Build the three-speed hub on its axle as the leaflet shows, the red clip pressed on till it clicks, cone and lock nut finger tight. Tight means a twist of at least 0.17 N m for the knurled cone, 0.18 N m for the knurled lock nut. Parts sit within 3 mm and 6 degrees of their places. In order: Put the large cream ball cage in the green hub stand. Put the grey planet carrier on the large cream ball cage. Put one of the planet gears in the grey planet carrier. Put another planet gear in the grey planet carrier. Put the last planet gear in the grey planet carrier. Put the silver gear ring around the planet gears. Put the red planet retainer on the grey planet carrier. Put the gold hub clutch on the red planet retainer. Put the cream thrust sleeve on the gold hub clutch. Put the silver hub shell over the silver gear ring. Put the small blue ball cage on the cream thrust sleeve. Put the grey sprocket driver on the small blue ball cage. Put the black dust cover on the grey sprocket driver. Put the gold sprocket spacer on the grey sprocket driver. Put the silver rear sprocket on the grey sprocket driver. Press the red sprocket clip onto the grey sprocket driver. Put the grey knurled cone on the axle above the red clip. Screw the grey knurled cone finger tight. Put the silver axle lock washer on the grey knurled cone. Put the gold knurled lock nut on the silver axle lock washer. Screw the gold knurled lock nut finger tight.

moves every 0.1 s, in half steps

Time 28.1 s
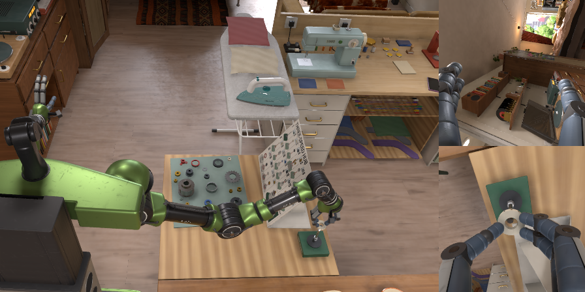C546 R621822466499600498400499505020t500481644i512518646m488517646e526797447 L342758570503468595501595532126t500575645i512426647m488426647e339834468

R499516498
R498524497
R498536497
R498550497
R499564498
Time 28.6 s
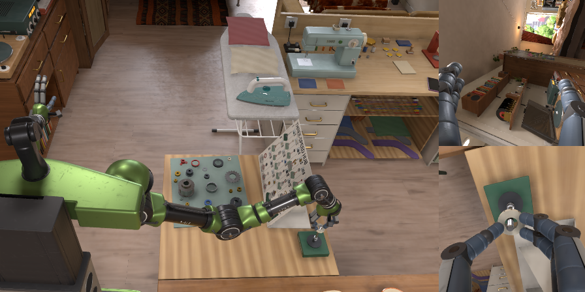C546 R621828465499600498400499505020t500481644i512518646m488517646e525799447 L342758570503468595501595532126t500575645i512426647m488426647e339834468

R499576498
R497584500
R497584500
R497574500499500498500
R498560497
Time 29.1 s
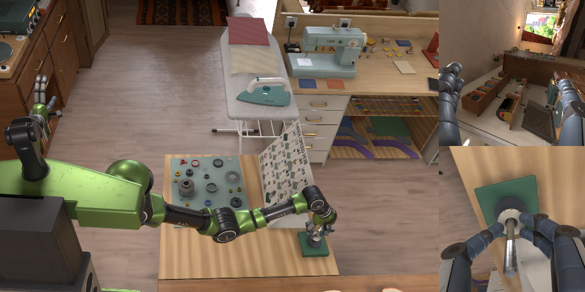C546 R621844465499600498400499505020t500480644i512518646m488517646e522803446 L342758571503468595501595532126t500575645i512426647m488426647e339834468

R496544498
R499530498
R497520500
hold
hold
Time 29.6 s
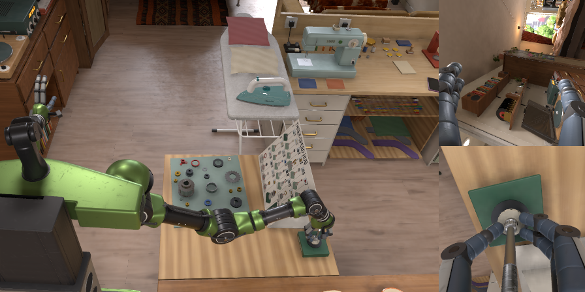C546 R621849465499600498400499505020t500480644i512518646m488517646e521804446 L342758570503468595501595532126t500575645i512426647m488426647e339834468

hold
hold
Rt500501500i500500499m500500499
Rt500498501i500503500m500504500
Rt500495501i500505500m500506500
Ri500505501m500506501
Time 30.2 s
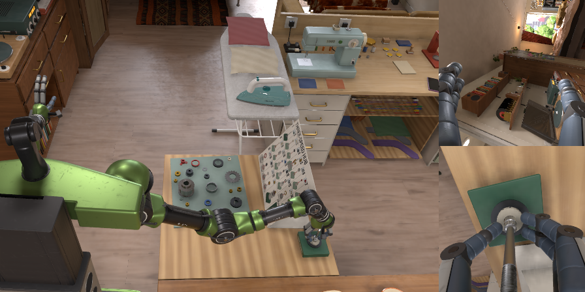C546 R621849466499600498400499505027t500477645i512521646m488521646e521804446 L342758571503468595501595532126t500575645i512426647m488426647e339834468

hold
Ri500502500
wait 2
R498484497
R498468497
R499446498
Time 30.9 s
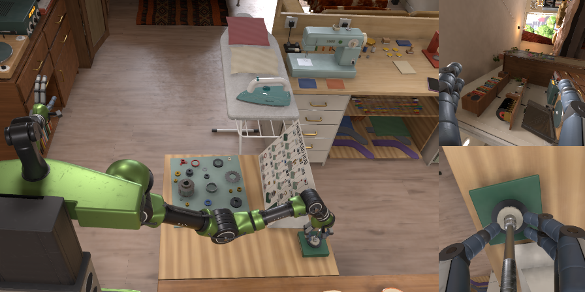C546 R621847465499600498400499505031t500475645i512524646m488523647e521804446 L342758571503468595501595532126t500575645i512426647m488426647e339834468

R499428498
R499410498
R499396498
R498392497
R493394498t500496500i500504500m500504500
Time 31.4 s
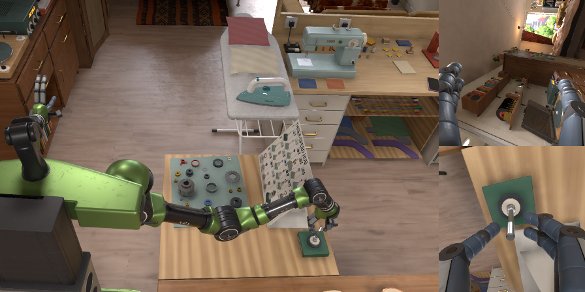C546 R621830465500600498400500505031t500475645i512524646m488524647e524801446 L342758571503468595501595532126t500575645i512426647m488426647e339834468

R480404500501504502500t500487500i500513500m500513500
R458422503501508502500t500485500i500515500m500515500
R424448511500514500500t500488500i500512500m500512500
R394474521500516500500
R374496530500518500500
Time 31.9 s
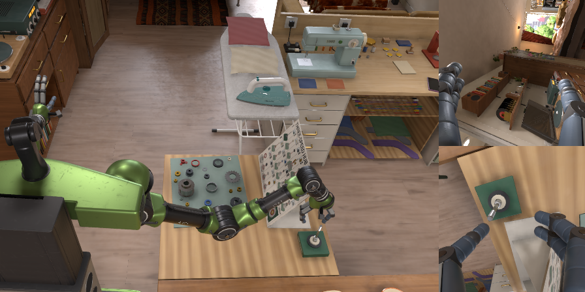C546 R610818467500600498401500511062t500460646i512539647m488539647e522803448 L342758570503468595501595532126t500575645i512426647m488426647e339834468

R365508539500520500500
R364516545501520502500
R366522551501520502500
R368526557501520502500
R370530563501520502500
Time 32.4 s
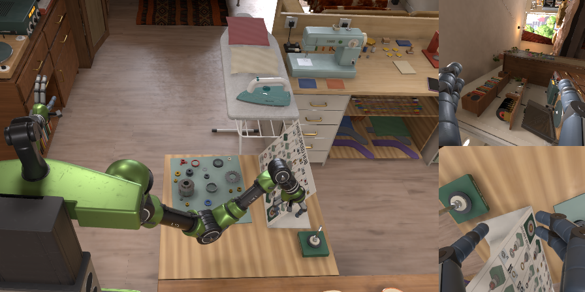C546 R586822477500600499403500524063t500459646i512539647m488539647e507817452 L342758571503468595501595532126t500575645i512426647m488426647e339834468

R375532569500520500500
R378534574498520501500
R383536578498520501500
R387538583501520502500
R393544583501520502500
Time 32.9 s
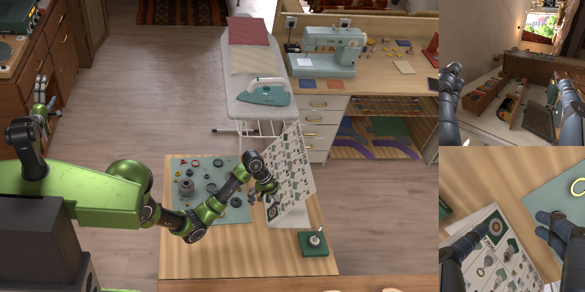C546 R563828491500600499407501536063t500459646i512539647m488539647e493825457 L342758571503468595501595532126t500575645i512426647m488426647e339834468

R398548587501520502500
R404556590500520500500
R411562592500520500500
R425576587500520500500
R438586578503518500500
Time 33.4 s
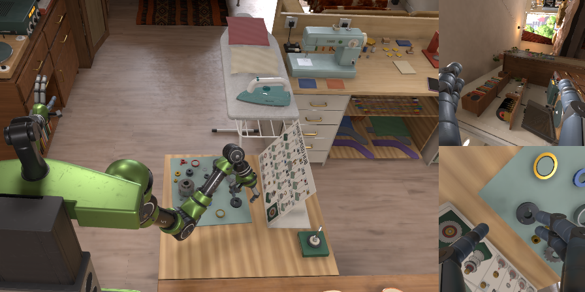C546 R547840508500600499412500548063t500459646i512539647m488539647e482828462 L342758571503468595501595532126t500575645i512426647m488426647e339834468

R457592556503516500500
R473584534503514500500
R486560515
R494534505
R497514500500502500500
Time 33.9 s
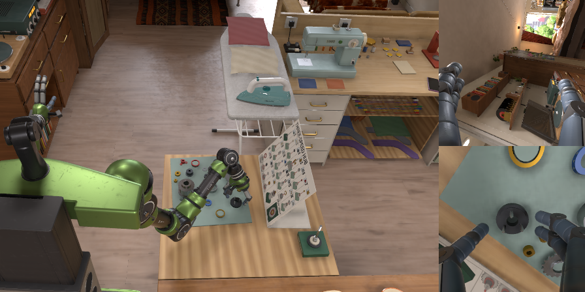C546 R542853514500600500416500555063t500459646i512539647m488539647e477830462 L342758570503468595501595532126t500575645i512426647m488426647e339834468

hold
hold
hold
R500500500
R501506502
R501512502
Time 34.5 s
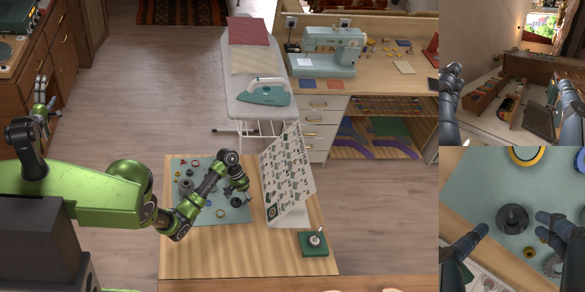C546 R542854515500600500416500555063t500459646i512539647m488539647e477830462 L342758570503468595501595532126t500575645i512426647m488426647e339834468

R500518500
R499520498
R499522498
R499518498
R499512498
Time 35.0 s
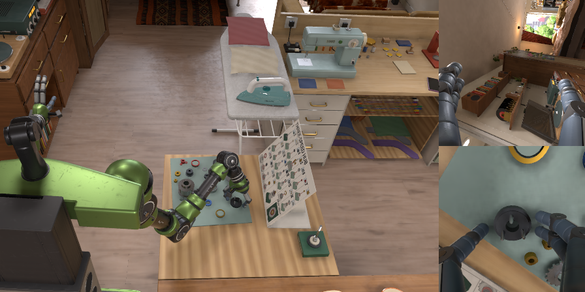C546 R543858515500600500416500555063t500459646i512539647m488539647e476831461 L342758570503468595501595532126t500575645i512426647m488426647e339834468

R499506498
hold
hold
Rt500504500i500496500m500496500
Rt500505500i500495500m500495500
Rt500505500i500495500
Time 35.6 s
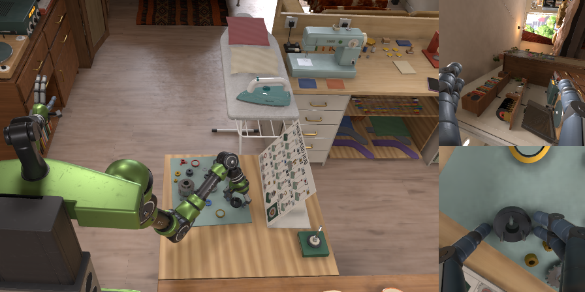C546 R543859515500600500416500555057t500463646i512536647m488537647e476831461 L342758570503468595501595532126t500575645i512426647m488426647e339834468

Rt500505500i500495500m500495500
Rt500505500i500495500m500495500
Rt500505500i500495500m500495500
Rt500501500i500495500m500495500
Ri500495500m500495500
Rt500499500i500500499m500495500
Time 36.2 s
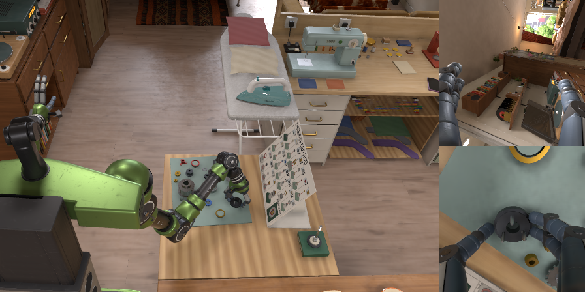C546 R542859515500600500416500555047t500467646i512530647m488531647e476831461 L342758570503468595501595532126t500575645i512426647m488426647e339834468

Rt500502500i500499500m500499500
Rt500506499i500497499m500498499
Rt500510498i500494499m500495499
Rt500510498i500493499m500493499
Ri500493499
Ri500492499m500493499
Rt500509498
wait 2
R499488498
R499476498
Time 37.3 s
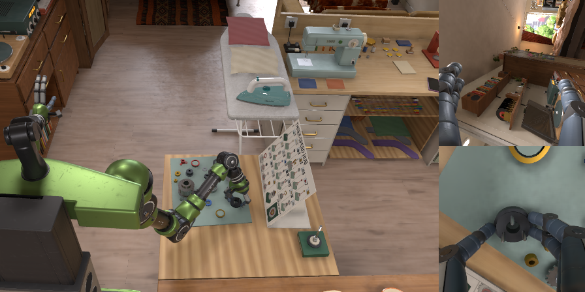C546 R542859515500600500416500555045t500469645i512530647m488530647e476831461 L342758571503468595501595532126t500575645i512426647m488426647e339834468

R500460497500496500500
R501444494502494499500
R508426484502490499500
R516412468500488500500
R534404445500484500500
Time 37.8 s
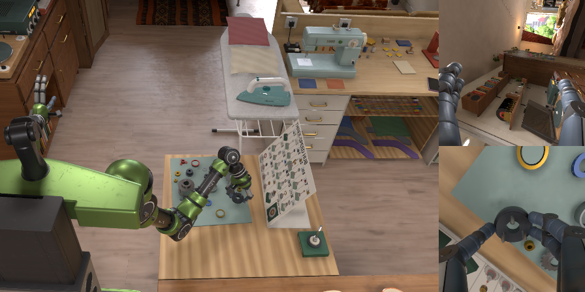C546 R544847512500600500414500550044t500469645i512530647m488530647e478830462 L342758571503468595501595532126t500575645i512426647m488426647e339834468

R552402425500480500500
R568408410500478500500
R581414404499478498500
R591424401499478498500
R600432402499478498500
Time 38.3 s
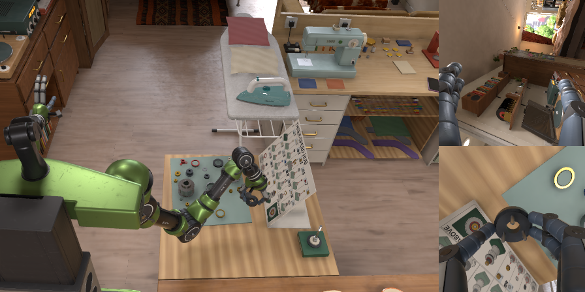C546 R558831496500600500407500538044t500469645i512530647m488530647e487827459 L342758570503468595501595532126t500575645i512426647m488426647e339834468

R606438405499478498500
R612442409500478500500
R617446412500478500500
R622448416500478500500
R625452421500478497500
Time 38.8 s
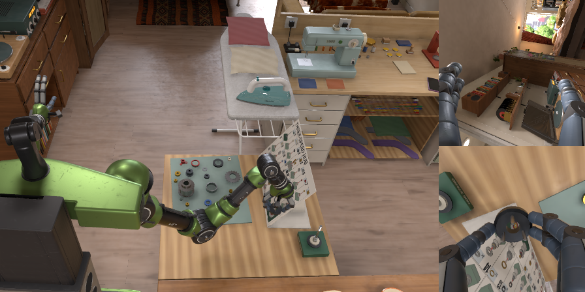C546 R580821480499600500403499524044t500469645i512530647m488530647e502820455 L342758570503468595501595532126t500575645i512426647m488426647e339834468

R629456426500478497500
R634460432500478497500
R636466438500478497500
R631472449500478497500
R623480458500480497500
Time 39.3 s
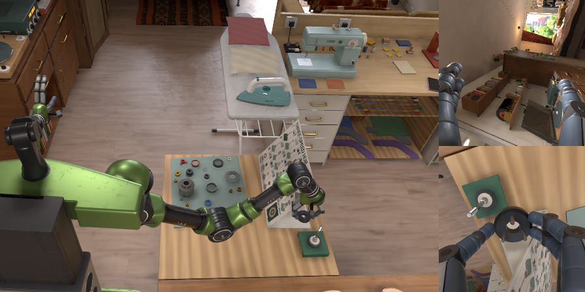C546 R606815468499600499400499509044t500469645i512530647m488530647e518807449 L342758570503468595501595532126t500575645i512426647m488426647e339834468

R608492471500482497500
R591506478502486499500
R565522487502488499500
R542534494502490499500
R520538497
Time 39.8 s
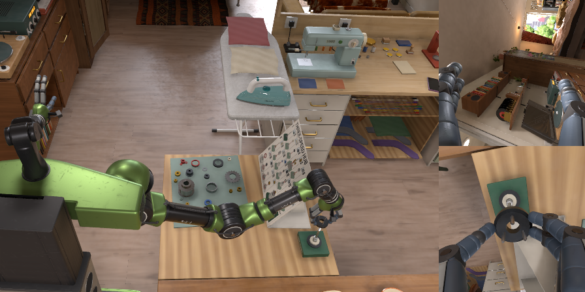C546 R621818465499600500400499500044t500469645i512530647m488530647e527796446 L342758570503468595501595532126t500575645i512426647m488426647e339834468

R509536499500496497500
R502534499
R499534498
R497542500
R497552500
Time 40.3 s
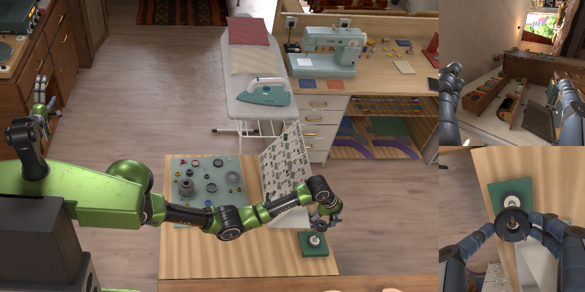C546 R622825465500600500400500499044t500469645i512530647m488530647e526798446 L342758570503468595501595532126t500575645i512426647m488426647e339834468

R497568500
R499578498
R496578498
R498568497
R498546497
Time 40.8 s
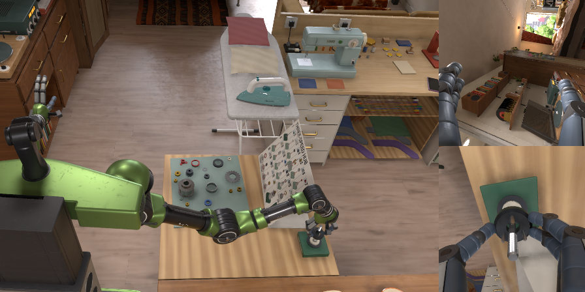C546 R622839465500600500400500499044t500469645i512530647m488530647e523803445 L342758571503468595501595532126t500575645i512426647m488426647e339834468

hold
hold
hold
Rt500508499i500491498
R497496500
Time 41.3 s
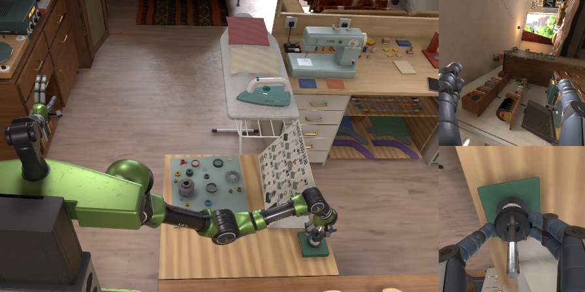C546 R622842465500600500400500499045t500468645i512530647m488530647e522804445 L342758571503468595501595532126t500575645i512426647m488426647e339834468

hold
R497498500
R500500500498498501500
R500502500
R500504500
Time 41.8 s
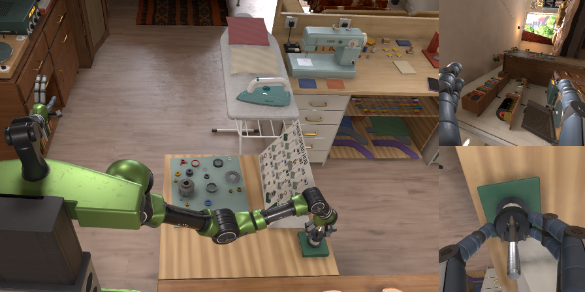C546 R622842465499600499400499499045t500468646i512529647m488530647e522803445 L342758571503468595501595532126t500575645i512426647m488426647e339834468

R499506498
R499508498
R498512497
R498516497
R496518498
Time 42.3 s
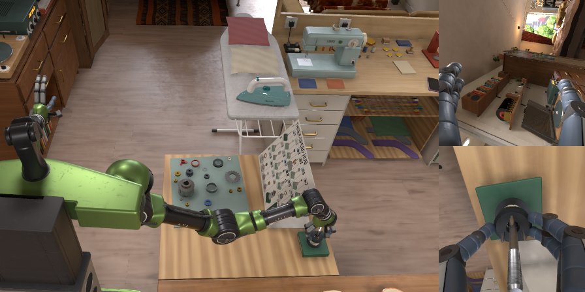C546 R622845465499600499400499498045t500468646i512529647m488530647e522804445 L342758571503468595501595532126t500575645i512426647m488426647e339834468

R497518500
R497516500
R499514498
hold
hold
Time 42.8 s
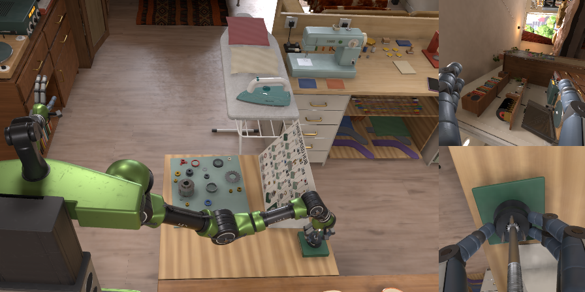C546 R622848465499600499400499498045t500468646i512529647m488530647e522804445 L342758571503468595501595532126t500575645i512426647m488426647e339834468

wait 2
Rt500506499i500494499m500495499
R497498500t500502500i500498500m500498500
Rt500499500i500501500m500501500
Rt500498500i500502500m500502500
Rt500497500i500503500m500504500
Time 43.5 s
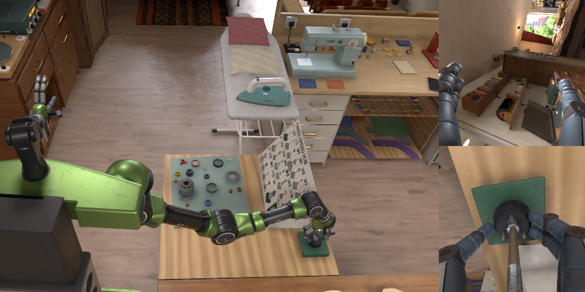C546 R622849465499600499400499498048t500466646i512531647m488531647e522804445 L342758571503468595501595532126t500575645i512426647m488426647e339834468

Rt500494500i500507500m500507500
Rt500496500i500506500
hold
Rm500501500
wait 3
R498482497
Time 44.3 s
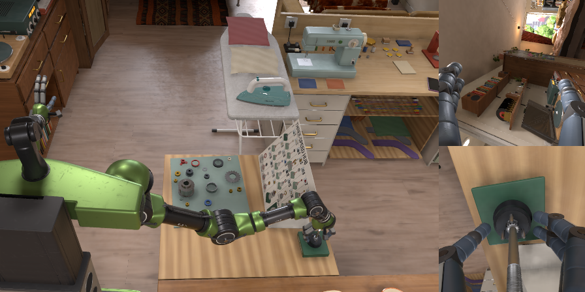C546 R622849465499600499400499498058t500462646i512537647m488537647e522804445 L342758570503468595501595532126t500575645i512426647m488426647e339834468

R498466497
R498446497
R499430498
R499414498
R499398498
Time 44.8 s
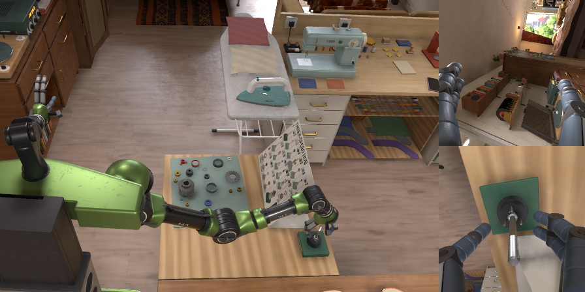C546 R622838465500600499400500498058t500462646i512537647m488537647e523803445 L342758570503468595501595532126t500575645i512426647m488426647e339834468

R497392500
R494392499t500504500i500496500m500496500
R484398502t500512500i500488500m500488500
R466410505t500512500i500488500m500488500
R431430514t500513500i500488500m500487500
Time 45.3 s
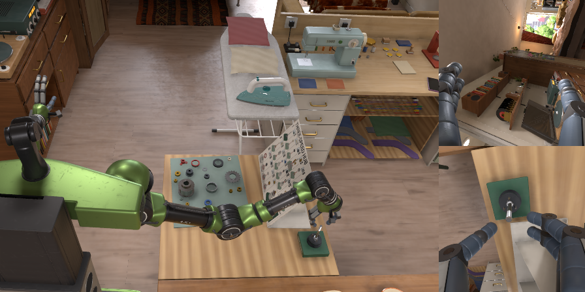C546 R620819466500600499400500498037t500473646i512527647m488527647e526798446 L342758570503468595501595532126t500575645i512426647m488426647e339834468

R398452523501498502500t500509500i500491500
R370474533501494502500t500508498i500494499m500494499
R360490538501490502500t500504500i500497500m500496500
R356500543500488503500t500505499i500496499m500496499
R354506547500486503500t500513495i500489496m500489496
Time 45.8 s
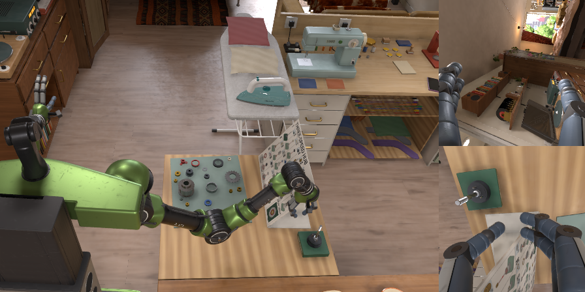C546 R596815472500600500400500494018t500483645i512518646m488518646e515810449 L342758571502468595501595532126t500575645i512426647m488426647e339834468

R355510549500486503500t500502499i500498499m500498499
R356512551500486503500t500508497i500494498m500493498
R357514555500486503500t500493503i500503502m500503502
R358514557501484502500
R360516560501484502500
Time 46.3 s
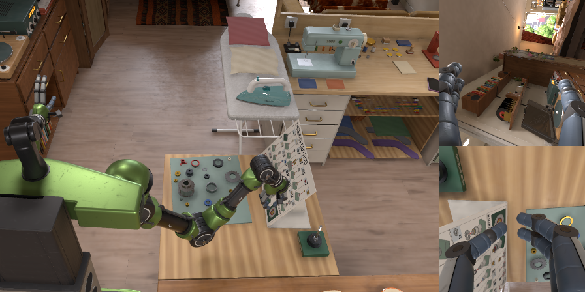C546 R570817483500600500401500484015t500484645i512516646m488515646e500822452 L342758571503468595501595532126t500575645i512426647m488426647e339834468

R360518560500484500500
R362518561498484501500
R363520563501484502500
R364520565501484502500
R366520568501484502500
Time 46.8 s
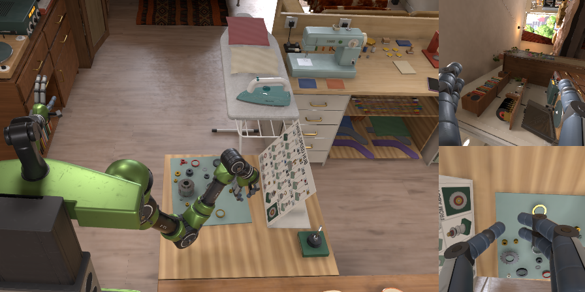C546 R544821495500600500403500474017t500482645i512516646m488516646e485830455 L342758571503468595501595532126t500575645i512426647m488426647e339834468

R366522568501484502500
R369522571501486502500
R370524573500486500500
R371526574500486500500
R372528576500486500500
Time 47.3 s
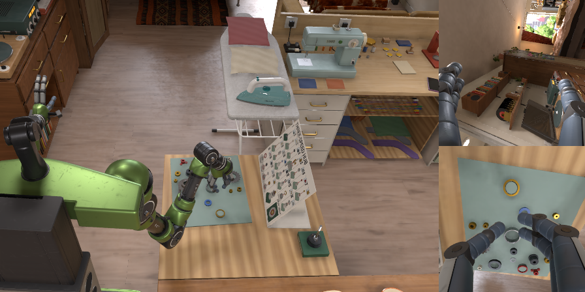C546 R519826509501600500406500465017t500482645i512516646m488516646e471834456 L342758571502468595501595532126t500575645i512426647m488426647e339834468

R375530576501486502500
R376532578501486502500
R377534580501486502500
R379536581501486502500
R381540582501486502500
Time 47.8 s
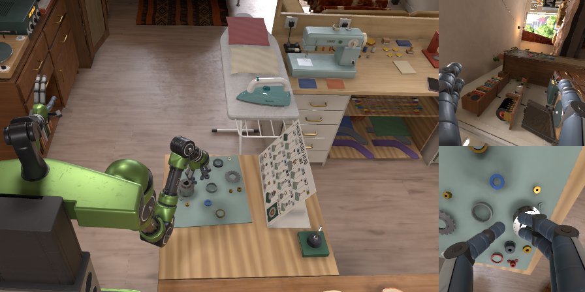C546 R496832524500600500410500457017t500482645i512516646m488516646e460836457 L342758571502468595501595532126t500575645i512426647m488426647e339834468

R385546584501486502500
R390554583501486502500
R399566582500486500500
R410578573500488500500
R434584556503488500500
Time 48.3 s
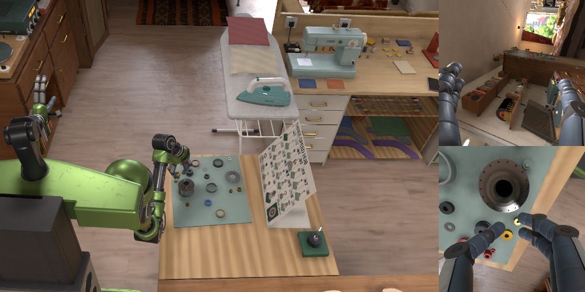C546 R477844539500600499414500449017t500482645i512516646m488516646e453836459 L342758571502468595501595532126t500575645i512426647m488426647e339834468

R459582535503490500500
R480560517
R492536506
hold
hold
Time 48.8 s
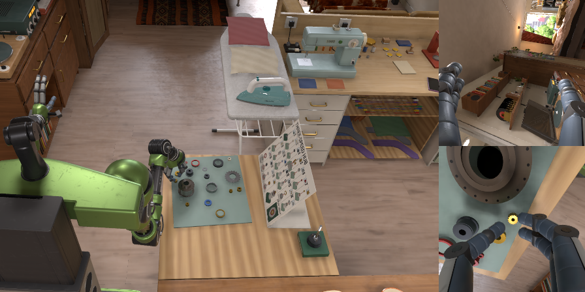C546 R473853543500600500416500446017t500482645i512516646m488516646e451837457 L342758570503468595501595532126t500575645i512426647m488426647e339834468

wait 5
R502498499
hold
hold
R500502497
R500508497
R500514497
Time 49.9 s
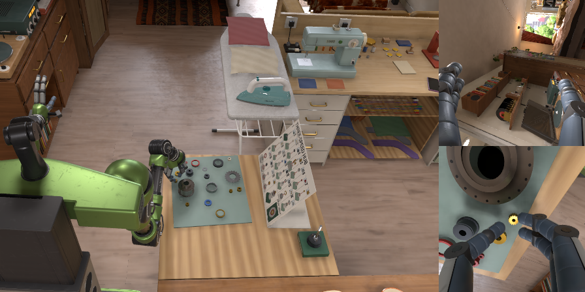C546 R473854543500600500416500446017t500482645i512516646m488516646e451837456 L342758571503468595501595532126t500575645i512426647m488426647e339834468

R500520497
R500522497
R500522497
R500518500
R499512498
